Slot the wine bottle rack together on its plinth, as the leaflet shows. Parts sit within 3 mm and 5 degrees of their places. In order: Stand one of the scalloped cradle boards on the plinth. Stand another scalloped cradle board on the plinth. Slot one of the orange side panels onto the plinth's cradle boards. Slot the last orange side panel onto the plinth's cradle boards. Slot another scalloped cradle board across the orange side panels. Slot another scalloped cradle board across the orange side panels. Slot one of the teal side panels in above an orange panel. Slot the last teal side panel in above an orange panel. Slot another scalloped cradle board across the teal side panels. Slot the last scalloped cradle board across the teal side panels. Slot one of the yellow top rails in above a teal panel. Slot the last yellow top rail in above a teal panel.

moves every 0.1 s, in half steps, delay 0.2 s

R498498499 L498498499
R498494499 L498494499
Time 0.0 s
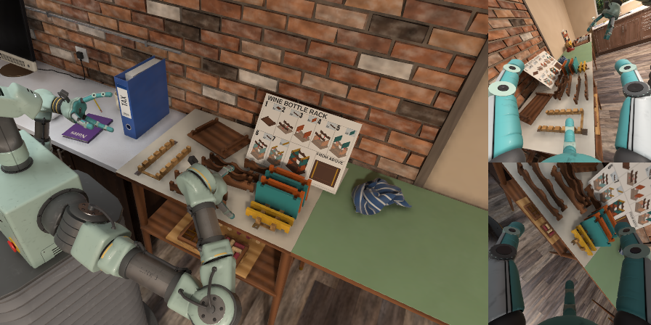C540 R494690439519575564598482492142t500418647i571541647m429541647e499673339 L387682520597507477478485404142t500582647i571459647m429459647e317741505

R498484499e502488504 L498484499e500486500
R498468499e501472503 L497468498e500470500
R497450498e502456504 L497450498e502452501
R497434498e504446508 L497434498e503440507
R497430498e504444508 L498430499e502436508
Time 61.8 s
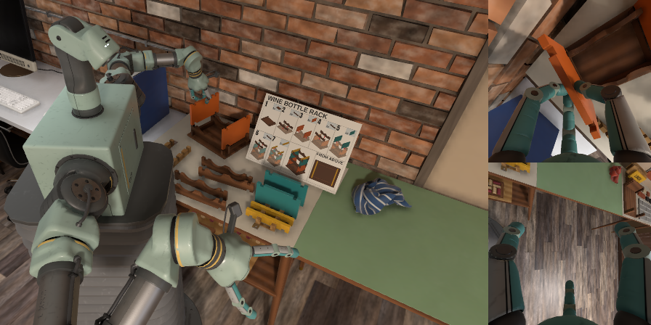C540 R519656352560575529560482422142t500418647i571541647m429541647e447639281 L469713611520595523575500433006t500516646i506495643m495495643e394652564

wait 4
L498494496
hold
hold
hold
L499496497
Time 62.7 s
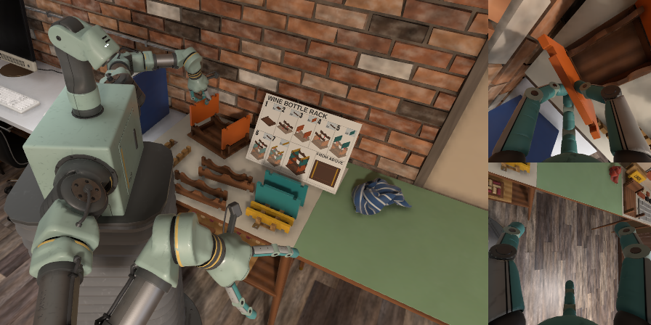C540 R519656352560575529560482422142t500418647i571541647m429541647e447639281 L468714611521595523575500433006t500516646i506494643m495495643e394652564

hold
hold
Lt500469478i493520490m506521490
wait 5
L498498499
L497500501502498501500
L499500502
L499502502
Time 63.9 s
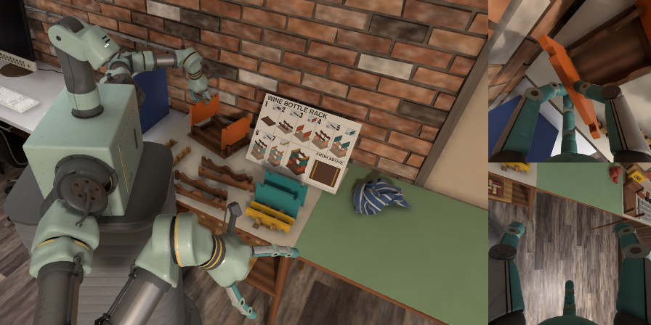C540 R519656352560575529560482422142t500418647i571541647m429541647e447639281 L469714611520595523575500433006t500516646i506494643m494494643e394652564

L499504502
L500506500
L498508499500498500500
L498508499
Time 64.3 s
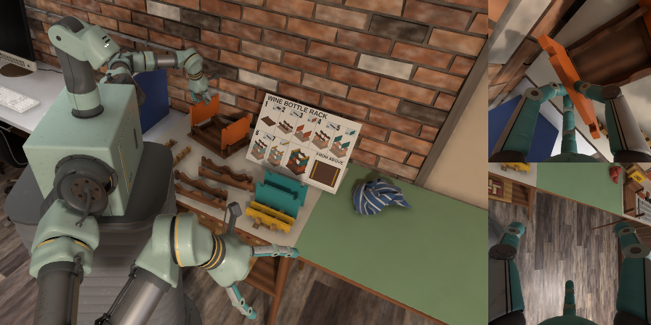C540 R519656352560575529560482422142t500418647i571541647m429541647e447639281 L469715611520595524575501434006t500516646i506494643m494494643e395652564

L497510498
L498510499500500500500
L498510499
L498508499
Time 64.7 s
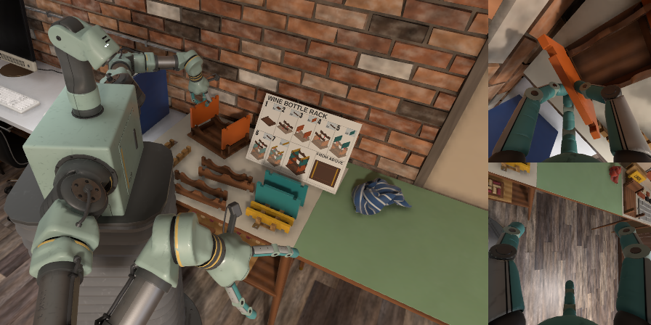C540 R519656352560575529560482422142t500418647i571541647m429541647e447639281 L469717611519595524576501435006t500516646i506494643m494494643e395652564

L499510497
L499510497
L499510497
L498508499
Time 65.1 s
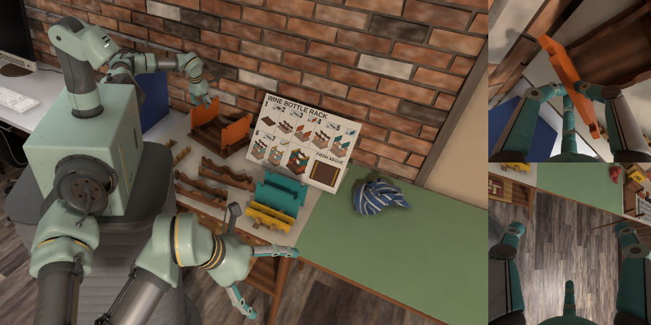C540 R519656352560575529560482422142t500418647i571541647m429541647e447639281 L469719611519595524575501434006t500516646i506494643m494494643e396653564

L497506498
hold
hold
hold
